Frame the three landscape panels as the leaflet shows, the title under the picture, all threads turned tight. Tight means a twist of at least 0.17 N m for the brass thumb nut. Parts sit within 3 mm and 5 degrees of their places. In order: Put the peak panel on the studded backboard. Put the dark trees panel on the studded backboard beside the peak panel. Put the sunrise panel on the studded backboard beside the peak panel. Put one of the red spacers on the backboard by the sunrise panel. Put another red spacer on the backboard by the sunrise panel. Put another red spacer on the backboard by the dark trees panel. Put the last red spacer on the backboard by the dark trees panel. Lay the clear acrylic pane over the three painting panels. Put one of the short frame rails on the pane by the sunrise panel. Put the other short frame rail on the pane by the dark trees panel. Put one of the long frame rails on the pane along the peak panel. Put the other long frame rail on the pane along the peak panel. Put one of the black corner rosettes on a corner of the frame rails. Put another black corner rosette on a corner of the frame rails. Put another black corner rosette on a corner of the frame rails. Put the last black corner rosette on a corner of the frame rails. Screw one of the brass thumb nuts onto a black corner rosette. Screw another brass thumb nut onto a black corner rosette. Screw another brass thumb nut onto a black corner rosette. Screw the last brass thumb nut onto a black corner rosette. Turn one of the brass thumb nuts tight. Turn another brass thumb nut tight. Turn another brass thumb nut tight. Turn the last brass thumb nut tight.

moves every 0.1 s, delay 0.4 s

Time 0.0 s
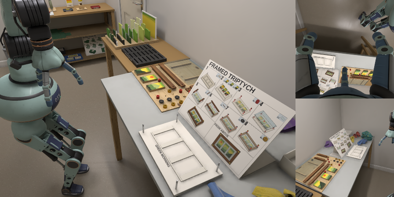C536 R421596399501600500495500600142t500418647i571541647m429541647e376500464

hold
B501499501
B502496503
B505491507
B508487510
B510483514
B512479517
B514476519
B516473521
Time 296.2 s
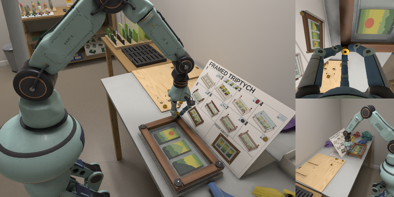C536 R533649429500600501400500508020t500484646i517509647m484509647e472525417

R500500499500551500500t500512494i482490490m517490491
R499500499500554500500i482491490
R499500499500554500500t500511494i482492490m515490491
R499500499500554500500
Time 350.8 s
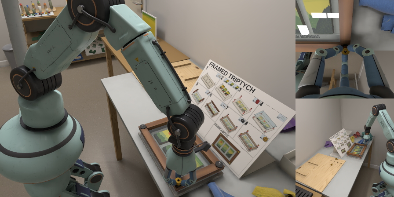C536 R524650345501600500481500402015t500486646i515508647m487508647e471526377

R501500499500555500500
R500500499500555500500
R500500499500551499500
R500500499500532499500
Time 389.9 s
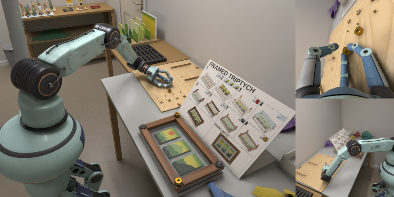C536 R531660511584531456473595515024t500473647i516506649m484506649e452580482

Ri499502499m501502499
hold
hold
hold
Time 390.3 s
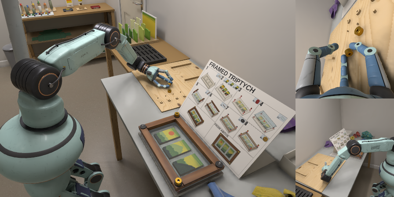C536 R531660511584531456473595515034t500473647i522510648m478510648e452580482

R500488500
R500477500500500501500
R500475500503500505500
R501480499506500511500i500501499
R503484499509500517500
R504488498511500521500
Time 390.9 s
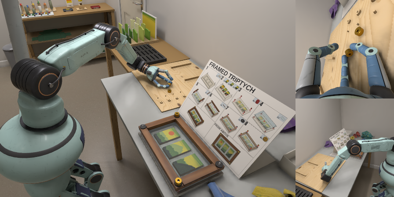C536 R531658511584531456473595515034t500473647i521512647m479512647e452579482

R505489498511500523500
R504490498511500523500
R504490498512500523500
R505491497512500523500
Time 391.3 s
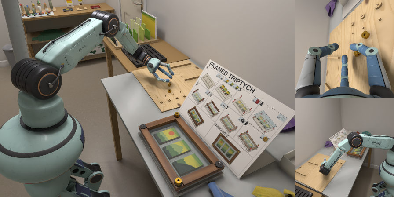C536 R531650511578547459459588522034t500473647i521512647m479512647e453563478

R505491497512501523500
R505493498512501523500
R505499498512500523500
R505506497512500523500
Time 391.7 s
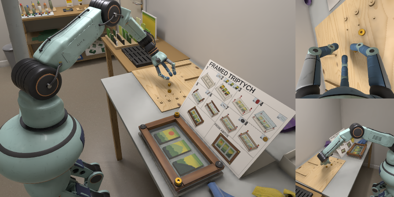C536 R532646510557577470432564536034t500473647i521512646m479512647e457550469

R504506498511500521500
R503503499510499519500
R501501499507499512500
R500501499503500506500
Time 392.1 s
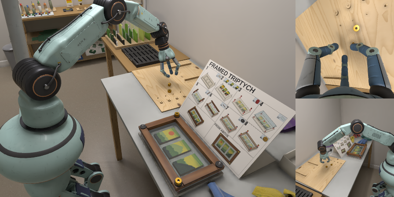C536 R533644510527595486416531545035t500473647i521512646m479512647e464547461

R500500500
hold
hold
hold
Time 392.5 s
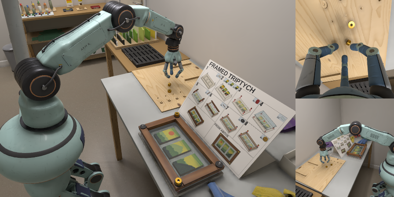C536 R534646510502600500411502546035t500473647i521512646m479512647e472552456

R499511500i502501500m498502499
R498521500
R498523500
R499518500
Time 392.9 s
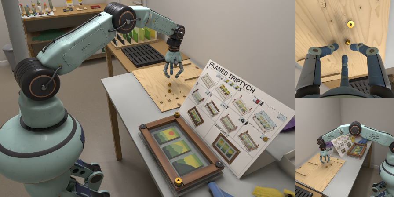C536 R534646510500600501411500546035t500473647i521512646m479512647e473553456

R499512500
R500505500
hold
hold
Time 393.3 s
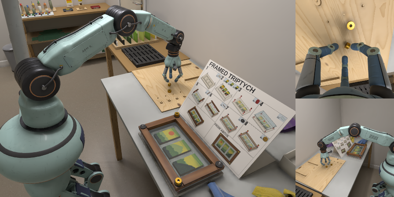C536 R533654510500600500411500546037t500473647i523513646m477513646e473556457

R500505500500501500500
R500510500
R500510500
R500508500
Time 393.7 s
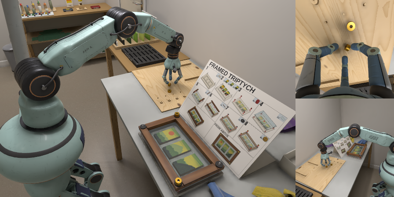C536 R533656510500600501411500546038t500473647i523513646m477514646e474558457

R500508500
R500508500
hold
R500501500
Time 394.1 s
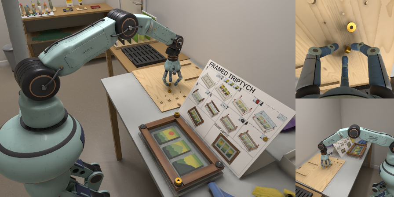C536 R533659510500600500412500547038t500473647i523513646m477514646e474560458

hold
hold
Ri494496501m506496501
hold
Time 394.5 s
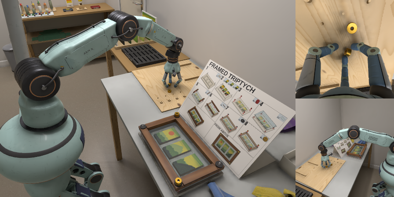C536 R533662510500600500412500547038t500473647i523513646m477514646e475562458

Ri494496501m506496501
Ri493496500m507496500
Ri492496499m508496499
Ri491496499m508496499
Ri490496498m509496499
Ri489497497m510497498
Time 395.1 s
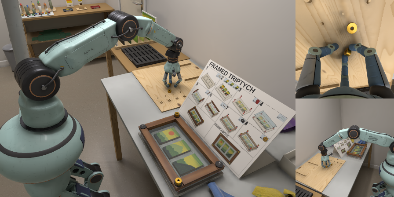C536 R533662510500600500412500547030t500473647i518510648m482510647e475561458

hold
Rm511498496
hold
hold
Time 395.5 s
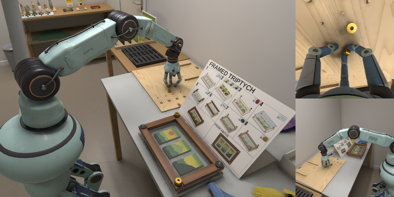C536 R533661510500600501412500547026t500473647i516507649m484508649e475561458

R501489500
R501476500
R501467500
R500466499
R500475500
R500491500499500499500
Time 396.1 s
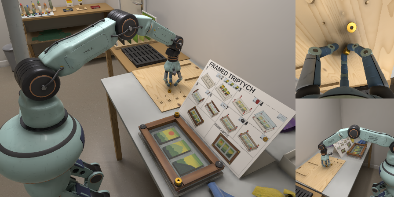C536 R534658510500600501412500547025t500473647i516507650m484507650e474560458

R500502501496500492500
R498507501492500485500
R496507502490500482500
R496508502490500482500
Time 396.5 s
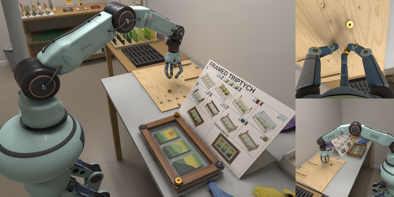C536 R534646510500600500412500547025t500473647i516507650m484507650e473553456

R496508502490500482500
R497508502490500482500
R496508503491499481500
R496509502491499481500
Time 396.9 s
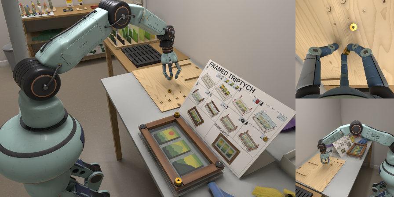C536 R533649510522597489415524546025t500473647i516507650m484507650e468550460

R496510502490500482500
R497510502490500482500
R497510502490500481500
R497510502491500482500
